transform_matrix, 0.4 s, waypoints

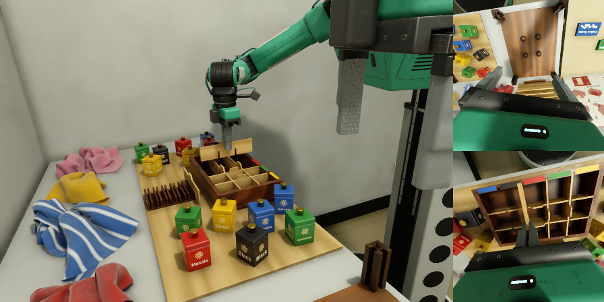R 480 -85 888, 0 -1 -100, -29 96 -1, 3. L 385 528 1100, 0 0 -100, 0 100 0, 110. Base. Camera 527 753 1187, -5 -93 -35, -100 7 -6
right matrix: -0.956 -0.294 0.004 0.480 -0.294 0.956 -0.005 -0.085 -0.003 -0.006 -1.000 0.888; gripper: 0.003
left matrix: -1.000 0.001 -0.002 0.385 0.001 1.000 -0.002 0.528 0.002 -0.002 -1.000 1.100; gripper: 0.110
base: 0.000 0.000 0.000

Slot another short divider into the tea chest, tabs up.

right matrix: -0.955 -0.295 0.005 0.480 -0.295 0.955 -0.005 -0.085 -0.003 -0.006 -1.000 0.876; gripper: 0.000
left matrix: -1.000 0.001 -0.001 0.384 0.001 1.000 -0.001 0.527 0.001 -0.001 -1.000 1.099
